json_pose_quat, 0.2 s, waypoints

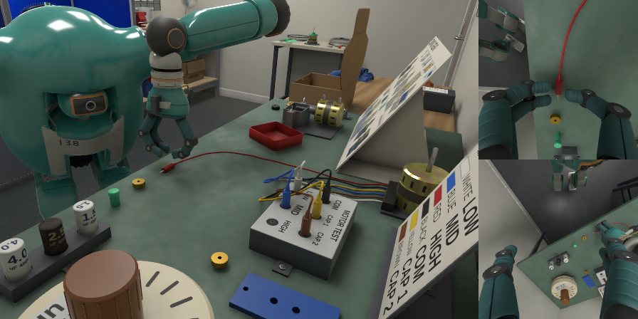R 355 -110 333, 0 0 -100, 0 100 0, 126, tips 0 -75 146, 12 74 147, -12 74 147. L 430 112 31, 4 -4 -100, 87 48 1, 18, tips 0 18 130, 12 -17 130, -12 -17 131. Base. Camera 1033 -115 338, -75 50 -44, 53 84 5
{"right": {"position": [0.355, -0.110, 0.333], "rotation": [0.000, 0.000, 1.000, 0.000], "gripper": 0.126, "thumb": [0.000, -0.075, 0.146], "index": [0.012, 0.074, 0.147], "middle": [-0.012, 0.074, 0.147]}, "left": {"position": [0.430, 0.112, 0.031], "rotation": [0.026, 0.507, 0.861, -0.008], "gripper": 0.018, "thumb": [0.000, 0.018, 0.130], "index": [0.012, -0.017, 0.130], "middle": [-0.012, -0.017, 0.131]}, "base": [0.000, 0.000, 0.000]}

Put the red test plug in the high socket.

{"left": {"position": [0.430, 0.115, 0.010], "middle": [-0.012, -0.018, 0.131]}, "base": [0.000, -0.001, 0.000]}
